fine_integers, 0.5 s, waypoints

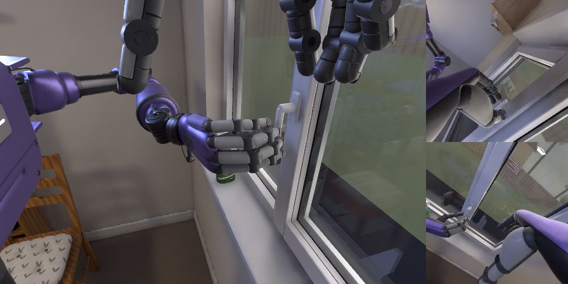R 523 -208 587, 0 0 -100, 100 0 0, 168, tips 26 -19 216, 37 182 218, 7 183 219, -22 184 213, -49 181 180. L 710 9 349, 94 -29 16, 29 96 1, 35, tips 26 -51 217, 37 -113 220, 7 -113 219, -22 -114 213, -48 -117 191. Camera 432 -453 636, 24 85 -48, 96 -27 -1
52275,-20821,58724,22216,22185,-46,16800,2614,-1850,21619,3688,18235,21832,692,18311,21929,-2194,18380,21281,-4910,18072,18004,70975,922,34905,2106,13986,-2387,3535,2644,-5117,21727,3678,-11252,21964,691,-11293,21892,-2207,-11369,21267,-4835,-11690,19147

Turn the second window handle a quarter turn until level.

52215,-20796,58700,22209,22179,-31,16800,2614,-1850,21619,3689,18235,21832,692,18311,21929,-2194,18380,21281,-4911,18072,18004,71552,783,34977,2126,13973,-2440,3051,2645,-5418,21727,3678,-10753,21864,691,-10893,21892,-2207,-10970,21267,-4834,-11191,19147
